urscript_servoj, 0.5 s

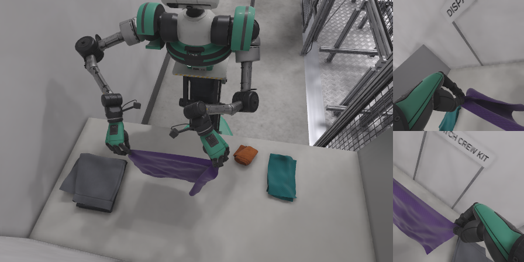R joints 75 65 -79 111 51 -46 51, 551 -201 1127, 23 16 -96, 96 16 25, 0, tips 15 44 124, 22 53 126, 3 48 126, -12 47 122, -28 49 110. L joints 47 10 -32 98 -16 -114 58, 556 170 1165, 14 14 -98, -70 -68 -20, 0, tips 14 -40 125, 22 -51 126, 9 -53 128, -13 -48 121, -28 -49 109. Torso joints 404. Base. Camera 855 220 1950, -47 -16 -87, -20 98 -8
servoj([1.3035, 1.1380, -1.3723, 1.9354, 0.8868, -0.8040, 0.8824]) # right
rq_move(255) # right
set_thumb([0.015, 0.044, 0.124]) # right
set_index([0.022, 0.053, 0.126]) # right
set_middle([0.003, 0.048, 0.126]) # right
set_ring([-0.012, 0.047, 0.122]) # right
set_little([-0.028, 0.049, 0.110]) # right
servoj([0.8132, 0.1718, -0.5544, 1.7057, -0.2855, -1.9897, 1.0037]) # left
rq_move(255) # left
set_thumb([0.014, -0.040, 0.125]) # left
set_index([0.022, -0.051, 0.126]) # left
set_middle([0.009, -0.053, 0.128]) # left
set_ring([-0.013, -0.048, 0.121]) # left
set_little([-0.028, -0.049, 0.109]) # left
set_torso([0.404])
set_base([0.000, 0.000, 0.0000])

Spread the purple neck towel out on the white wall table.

servoj([1.3222, 1.1325, -1.3764, 1.9294, 0.8390, -0.8630, 0.8480]) # right
set_thumb([0.020, 0.080, 0.102]) # right
set_index([0.019, 0.028, 0.114]) # right
set_middle([0.005, 0.036, 0.119]) # right
set_little([-0.028, 0.050, 0.109]) # right
servoj([0.7815, 0.1389, -0.5658, 1.6393, -0.3252, -1.9818, 1.0824]) # left
set_thumb([0.020, -0.081, 0.102]) # left
set_index([0.018, -0.026, 0.113]) # left
set_middle([0.005, -0.038, 0.119]) # left
set_ring([-0.013, -0.047, 0.121]) # left
set_little([-0.027, -0.049, 0.109]) # left
set_base([0.000, 0.000, 0.0001])
